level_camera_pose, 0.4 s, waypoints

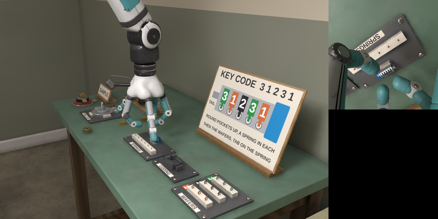R -51 363 829, 0 100 -1, 87 0 50, 28, tips 0 -22 132, 113 -37 129, 13 17 133, -13 17 133, -113 -37 129. Base. Camera 426, 0 36 93, 100 0 0
R487591457500600499587500550028t500500500i500500500m500500500r500500500l500500500 B500500500

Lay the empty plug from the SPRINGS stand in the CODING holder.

R494600458502600494587501549027t500500501
